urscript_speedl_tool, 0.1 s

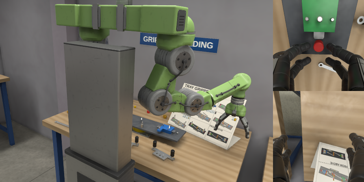R 502 524 992, 0 100 0, -89 0 46, 126, tips 18 -74 147, 18 74 147, -18 74 147, -18 -74 147. L -164 613 1408, 0 100 0, -55 0 -84, 33, tips 18 24 147, 18 -25 146, -18 -25 147, -18 24 147. Base. Camera 1534, 1 32 95, 100 -4 0

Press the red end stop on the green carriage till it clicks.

speedl(in_tool([0.000, 0.000, 0.000, 0.00, 0.00, 0.00]), a=5) # right
rq_move(0) # right
set_thumb([0.000, 0.000, 0.000]) # right
set_index([0.000, 0.000, 0.000]) # right
set_middle([0.000, 0.000, 0.000]) # right
set_ring([0.000, 0.000, 0.000]) # right
speedl(in_tool([0.000, 0.001, 0.008, 0.00, 0.00, 0.00]), a=5) # left
rq_move(189) # left
set_thumb([0.000, 0.000, 0.000]) # left
set_index([0.000, 0.000, 0.000]) # left
set_middle([0.000, 0.000, 0.000]) # left
set_ring([0.000, 0.000, 0.000]) # left
set_base([0.000, 0.000, 0.00])
